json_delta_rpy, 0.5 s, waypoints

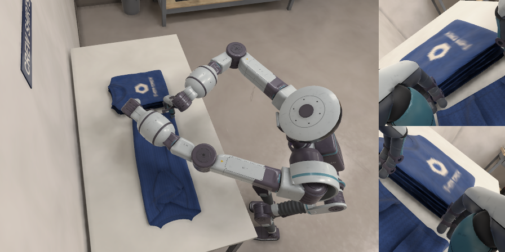R 775 -291 65, -1 0 -100, 48 -88 0, 40, tips 21 28 153, 30 88 155, 5 89 154. L 958 -236 67, 0 0 -100, -29 96 0, 39, tips 21 -28 153, 30 -88 155, 5 -88 155. Base. Camera 644 806 1509, 0 -57 -82, -99 -9 6

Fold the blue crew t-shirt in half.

{"right": {"position": {"x": 0.8, "y": -1.4, "z": -32.9}, "rotation": {"roll": 0.0, "pitch": 0.0, "yaw": -1.9}, "thumb": {"thumb_x": 0.1, "thumb_y": -0.3, "thumb_z": 0.0}, "index": {"index_x": 0.0, "index_y": 0.1, "index_z": 0.0}, "middle": {"middle_x": 0.1, "middle_y": -0.6, "middle_z": -0.1}}, "left": {"position": {"x": 3.1, "y": -4.4, "z": -34.0}, "rotation": {"roll": -0.4, "pitch": -0.1, "yaw": -0.6}, "thumb": {"thumb_x": 0.2, "thumb_y": -0.1, "thumb_z": 0.1}, "index": {"index_x": -0.1, "index_y": 0.4, "index_z": 0.0}, "middle": {"middle_x": 0.1, "middle_y": 0.6, "middle_z": -0.1}}, "base": {"forward": 0.1, "left": -0.2, "turn_left": 0.0}}
